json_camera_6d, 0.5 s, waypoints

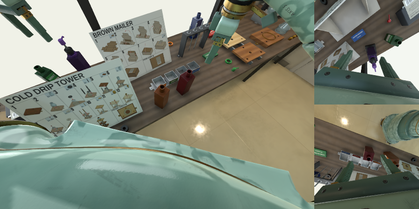R 208 -196 396, 0 44 90, -47 80 -39, 80. L -431 -250 376, 0 44 90, -95 -28 14, 80. Base. Camera 567, 0 -43 -90
{"right": {"position": [0.208, -0.196, 0.396], "rotation": [0.885, 0.418, -0.205, -0.465, 0.796, -0.388], "gripper": 0.080}, "left": {"position": [-0.431, -0.250, 0.376], "rotation": [-0.315, 0.855, -0.412, -0.949, -0.282, 0.141], "gripper": 0.080}, "base": [0.000, 0.000, 0.000]}

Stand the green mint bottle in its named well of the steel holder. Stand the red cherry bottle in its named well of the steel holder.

{"right": {"position": [0.170, -0.194, 0.444], "rotation": [0.977, -0.194, 0.090, 0.214, 0.878, -0.427], "gripper": 0.080}, "left": {"position": [-0.542, -0.243, 0.413], "rotation": [-0.350, 0.845, -0.405, -0.937, -0.315, 0.153], "gripper": 0.080}, "base": [0.000, 0.000, 0.001]}
